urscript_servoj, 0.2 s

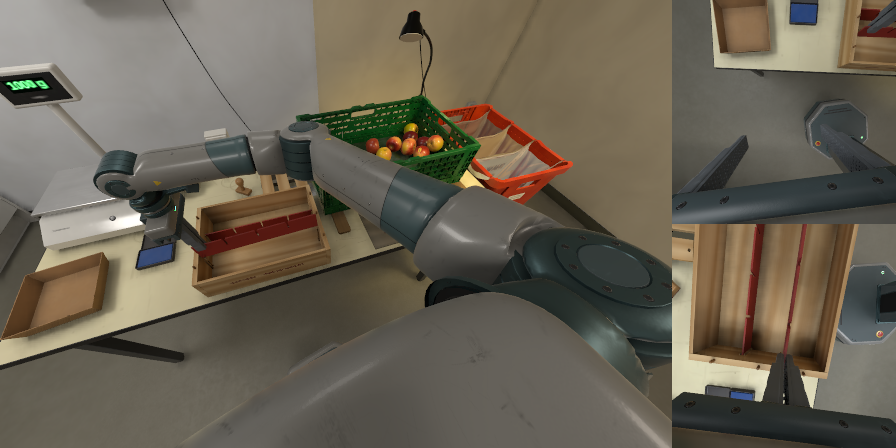R joints 78 -5 -86 75 -103 94 1, 580 145 138, -1 -5 -100, -98 20 0, 3. L joints 96 88 -70 133 108 -108 48, 353 453 349, 0 0 -100, 0 -100 0, 128. Torso joints 704. Base. Head -29 54. Camera 119 -32 680, 51 -29 -81, -48 -88 0
servoj([1.3682, -0.0829, -1.5038, 1.3163, -1.7932, 1.6431, 0.0199]) # right
rq_move(249) # right
servoj([1.6746, 1.5319, -1.2303, 2.3248, 1.8859, -1.8877, 0.8440]) # left
rq_move(0) # left
set_torso([0.704])
set_base([0.000, 0.000, 0.0000])
set_head([-0.5025, 0.9416])

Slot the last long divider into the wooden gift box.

servoj([1.3420, -0.0528, -1.5019, 1.3484, -1.8131, 1.5973, 0.0295]) # right
rq_move(255) # right
set_base([0.000, 0.000, 0.0006])
